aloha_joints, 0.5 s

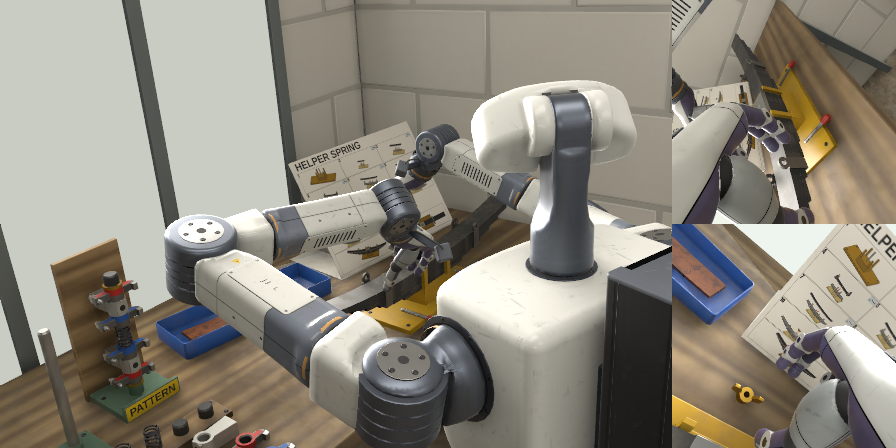R joints 76 29 -48 56 60 -73 -1, 760 -265 953, 0 0 -100, 96 30 0, 61, tips 15 9 124, 24 85 126, 6 84 125, -10 40 66, -22 40 59. L joints 104 18 -94 111 66 -59 22, 497 -86 986, 41 12 -91, -30 95 0, 66, tips 15 -6 124, 23 -88 125, 6 -87 125, -10 -40 66, -22 -39 60. Torso joints 608. Base. Camera -501 608 1598, 80 -46 -38, -52 -85 -9
[1.819, 0.321, -1.637, 1.938, 1.148, -1.036, 0.391, 0.69, 0.015, -0.006, 0.124, 0.023, -0.088, 0.125, 0.006, -0.087, 0.125, -0.010, -0.040, 0.066, -0.022, -0.039, 0.060, 1.330, 0.512, -0.843, 0.969, 1.042, -1.279, -0.019, 0.63, 0.015, 0.009, 0.124, 0.024, 0.085, 0.126, 0.006, 0.084, 0.125, -0.010, 0.040, 0.066, -0.022, 0.040, 0.059, 0.608, 0.000, 0.000, 0.000]

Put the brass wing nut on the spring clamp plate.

[1.818, 0.323, -1.637, 1.939, 1.148, -1.035, 0.391, 0.69, 0.015, -0.006, 0.124, 0.023, -0.088, 0.125, 0.006, -0.087, 0.125, -0.010, -0.040, 0.065, -0.021, -0.039, 0.060, 1.305, 0.368, -0.839, 0.658, 1.017, -1.088, -0.175, 0.64, 0.015, 0.009, 0.124, 0.024, 0.085, 0.125, 0.006, 0.085, 0.126, -0.010, 0.040, 0.066, -0.022, 0.040, 0.059, 0.608, 0.000, 0.000, 0.000]
